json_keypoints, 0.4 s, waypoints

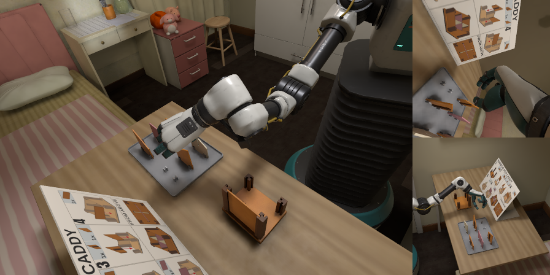R 630 -525 165, -19 -65 -74, 95 -32 3, 27, tips 15 26 124, 23 68 126, 6 67 125, -10 40 66, -21 39 59. Base. Camera 932 -211 601, -59 -39 -71, -45 89 -11
{"arm": {"points": [653.1, -448.1, 253.6, 607.6, -518.0, 164.2, 651.9, -533.0, 165.7], "thumb": [15.1, 25.9, 124.3], "index": [23.5, 67.9, 125.7], "middle": [6.1, 67.5, 125.1], "ring": [-9.8, 40.0, 65.9], "little": [-21.1, 39.0, 59.2]}, "base": [0.0, 0.0, 0.000]}

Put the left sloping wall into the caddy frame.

{"arm": {"points": [621.6, -598.0, 219.3, 572.9, -663.5, 128.3, 616.8, -679.4, 128.2], "thumb": [15.1, 26.0, 124.3], "index": [23.4, 68.0, 125.7], "middle": [6.0, 67.5, 125.1], "ring": [-9.9, 39.9, 65.6], "little": [-20.8, 39.0, 59.2]}, "base": [-0.1, 0.0, 0.000]}
